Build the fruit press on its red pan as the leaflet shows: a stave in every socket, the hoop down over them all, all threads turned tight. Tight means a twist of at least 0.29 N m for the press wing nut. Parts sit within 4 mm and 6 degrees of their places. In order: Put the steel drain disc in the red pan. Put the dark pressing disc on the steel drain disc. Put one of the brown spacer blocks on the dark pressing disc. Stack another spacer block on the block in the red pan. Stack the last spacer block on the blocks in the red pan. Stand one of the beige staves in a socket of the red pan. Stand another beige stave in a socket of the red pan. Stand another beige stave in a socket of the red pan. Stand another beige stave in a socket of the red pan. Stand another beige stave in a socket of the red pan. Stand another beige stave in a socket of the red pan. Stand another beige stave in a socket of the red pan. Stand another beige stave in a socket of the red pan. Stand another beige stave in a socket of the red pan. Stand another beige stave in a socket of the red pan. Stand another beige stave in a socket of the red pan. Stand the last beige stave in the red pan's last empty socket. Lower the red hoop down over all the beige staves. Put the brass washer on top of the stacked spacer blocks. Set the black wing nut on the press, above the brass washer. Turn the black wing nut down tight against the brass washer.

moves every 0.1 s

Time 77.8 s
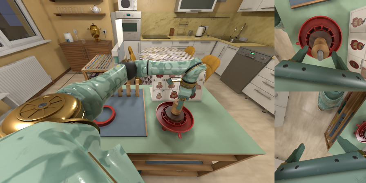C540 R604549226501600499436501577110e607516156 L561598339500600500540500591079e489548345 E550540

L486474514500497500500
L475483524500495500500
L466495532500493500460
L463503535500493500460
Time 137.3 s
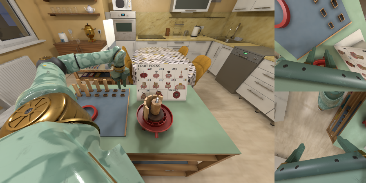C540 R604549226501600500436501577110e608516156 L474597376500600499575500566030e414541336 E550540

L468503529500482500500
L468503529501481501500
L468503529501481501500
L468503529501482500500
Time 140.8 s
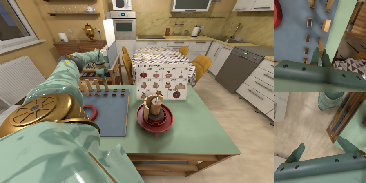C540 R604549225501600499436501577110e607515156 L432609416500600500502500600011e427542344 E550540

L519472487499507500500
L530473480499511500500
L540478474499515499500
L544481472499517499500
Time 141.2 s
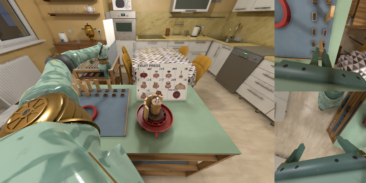C540 R604549226501600499436501577110e608515156 L444598408500600500518500598011e419540340 E550540

L544481471499517500500
L545481471499517500500
L545481471499517499500
L545481471499517499500
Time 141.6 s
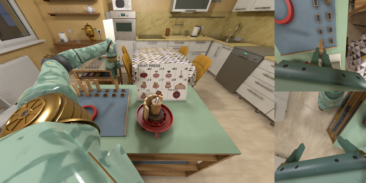C540 R604549225501600499436501577110e607515156 L463590395500600501543500590011e417540339 E550540

L545480471499517500500
L545480471499517500500
L546481471499517499500e517489510
L545481471499517499500e520487511
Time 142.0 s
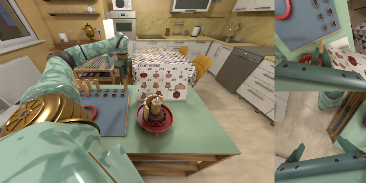C540 R604549226501600499436501577110e608516156 L483582383500600501564500577011e423537342 E550540

L544481471499517500500e523486510
Re500501500 L544481471499517500500e526486510
L545480471499517499500e530485510
L545481471500517499500e532486509
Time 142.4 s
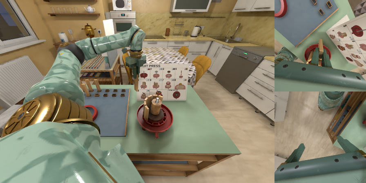C540 R604549226501600499436501577110e607516156 L502573370500600500582500558011e434531346 E550540

L545481471500517500500e533484507
L544484471500517500500
L545487471499517499500
L546491470499518499500
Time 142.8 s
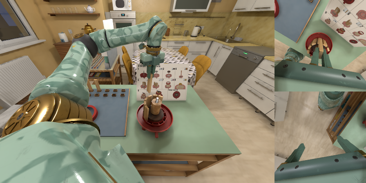C540 R604549226501600499436501577110e607515156 L521566357500600500594500534011e451524349 E550540

L546495471500518499500
L544506472500516499500
L540519474500515500500
L531534480500512500500
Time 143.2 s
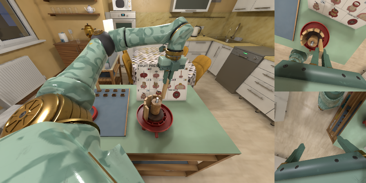C540 R604549226501600499436501577110e607515156 L540569345499600500600501510011e469522349 E550540

L523545486500509499500
L518547489500507499500
L515543491500506499500
L511532493500504499500
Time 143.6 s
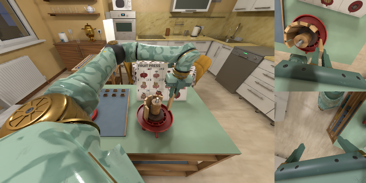C540 R604549226501600499436501577110e607515156 L549588339499600500600501497011e478532349 E550540

L506519496500502499500
L502509498
hold
hold
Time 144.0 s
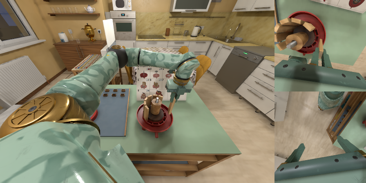C540 R604549226501600499436501577110e607515156 L551593338500600500600500496011e479535349 E550540

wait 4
L499500501
hold
hold
L500499499
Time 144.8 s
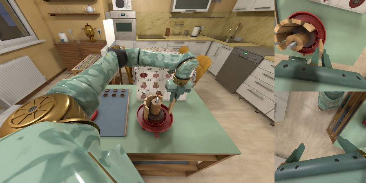C540 R604549226501600499436501577110e607515156 L551593338500600500600500496011e479535349 E550540

L499499499
L495502500
L491506500
L489509500
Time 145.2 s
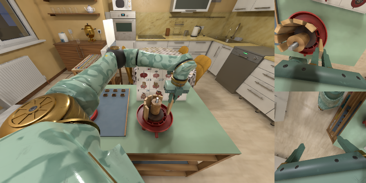C540 R604549226501600499436501577110e607515156 L549595338500600500600500496011e477536349 E550540

L489511501
L492511500
L496510500
L499510499
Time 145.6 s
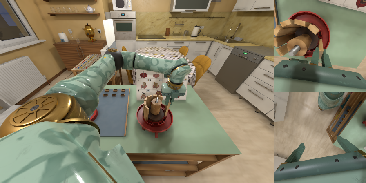C540 R604549226501600499436501577110e607515156 L546600338500600500600500496011e474538350 E550540

L500511499
L499511499500501500500
L499509499
hold
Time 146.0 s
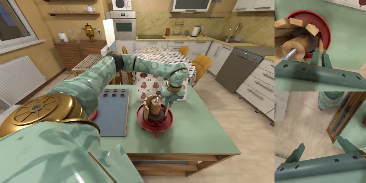C540 R604549226501600499436501577110e607515156 L546604338500600500600500495011e475541350 E550540

hold
L500501500
hold
L500501499500500500519
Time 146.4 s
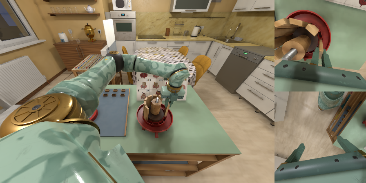C540 R604549226501600499436501577110e607515156 L546604338500600500600500495011e475541350 E550540

hold
hold
hold
L499499500
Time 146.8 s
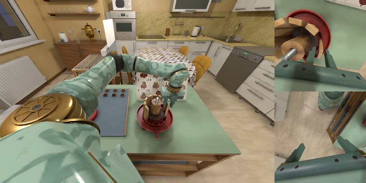C540 R604549226501600499436501577110e607515156 L546605338500600500600500495030e475541350 E550540

hold
hold
hold
L500494500
L499486500
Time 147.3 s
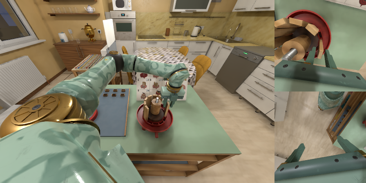C540 R604549226501600499436501577110e607515156 L546604338500600500600500495030e475540350 E550540

L496474501500499500500
L492464503500497500500
L482461508500493500500
L471465514500489500500
